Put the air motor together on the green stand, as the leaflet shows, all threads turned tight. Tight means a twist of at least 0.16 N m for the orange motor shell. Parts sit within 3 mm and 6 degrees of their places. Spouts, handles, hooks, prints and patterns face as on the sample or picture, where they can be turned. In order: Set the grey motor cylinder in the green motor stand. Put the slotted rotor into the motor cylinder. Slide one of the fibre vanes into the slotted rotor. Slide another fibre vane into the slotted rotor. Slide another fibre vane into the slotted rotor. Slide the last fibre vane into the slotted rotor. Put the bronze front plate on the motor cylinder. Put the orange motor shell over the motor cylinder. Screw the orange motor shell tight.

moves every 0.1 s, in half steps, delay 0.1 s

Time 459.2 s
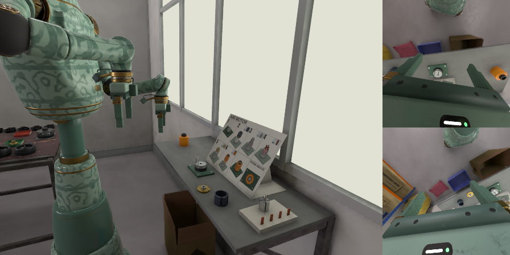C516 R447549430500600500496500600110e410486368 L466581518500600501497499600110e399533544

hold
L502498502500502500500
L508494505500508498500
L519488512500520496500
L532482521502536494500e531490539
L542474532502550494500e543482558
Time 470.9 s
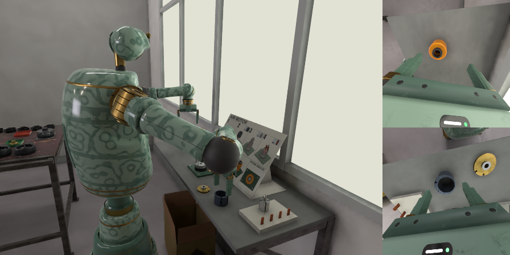C516 R533622448500600500456500590076e521555378 L495599615500600500600500509110e424549604

R496514496
R497528492
R497540494
R498546498
R498536500
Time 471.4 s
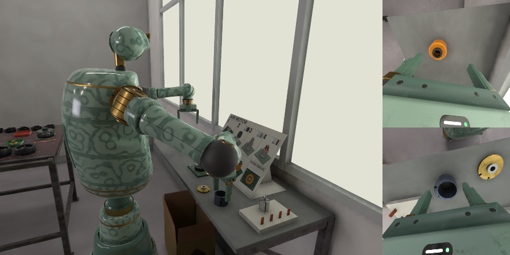C516 R532629447500600500456500590076e520557377 L495599615500600500600500509110e424549604

R500518500
hold
hold
R498498500500498500460
R498500500500498500460
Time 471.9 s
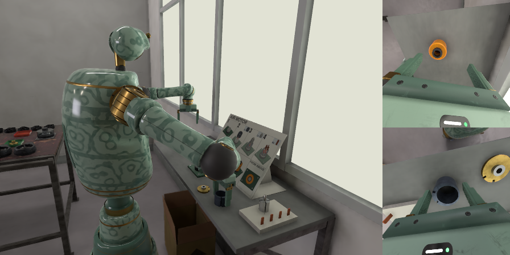C516 R532633447500600500456500590076e520559378 L495599615500600500600500509110e424549604

R500500498500500500460
R500500500500500500490
R500500500500500500490
R500500500500500500490
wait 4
R498482502500502500500
R495464508500506500500
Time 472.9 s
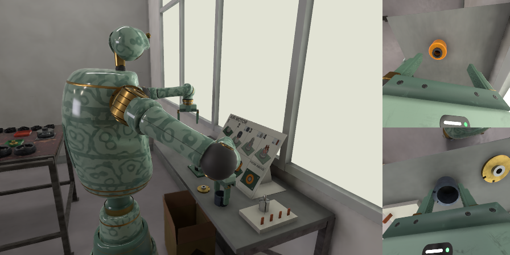C516 R532632447500600500456500590055e520559378 L495599615500600500600500509110e424549604

R489450535500522500500
R481444565500542500500
R474448592500558500500
R471456610500568498500
R466460616502572498500
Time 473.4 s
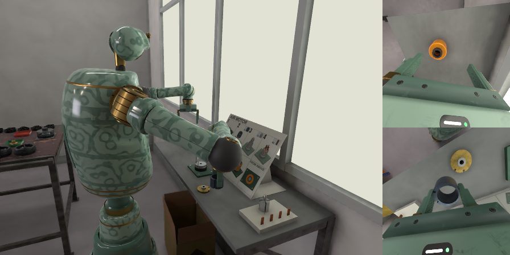C516 R529621459500600500483500599055e525559388 L495599615500600500600500509110e424549604

R466460616502574500500e525500614
R467460614502574500500e522478618
R467460614502574498500e512474619
R467460614502574498500e502474619
R467462612502572500500e492470616
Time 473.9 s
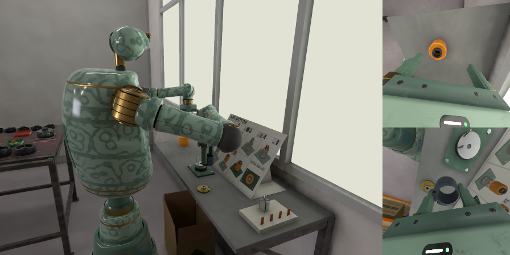C516 R520610494500600500556500583055e531558419 L495599615500600500600500509110e424549604

R469468604502566500500e483476605
R475478588502558500500e479480589
R483502557502538500500e483494555
R494520526502518498500
R500518506
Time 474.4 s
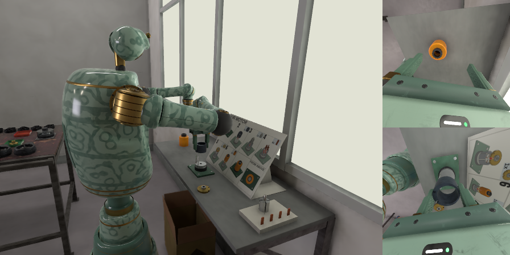C516 R513606516500600500588500547055e528552445 L495600615500600500600500509110e424549604

hold
hold
hold
R500504496
R502510496
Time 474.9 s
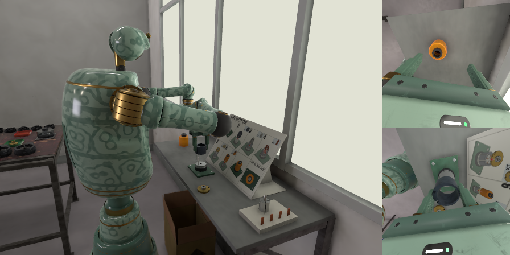C516 R514608517500600500589500546055e527554446 L495599615500600500600500509110e424549604

R502510496
R500508498
R500508500
R500506500
R498506500
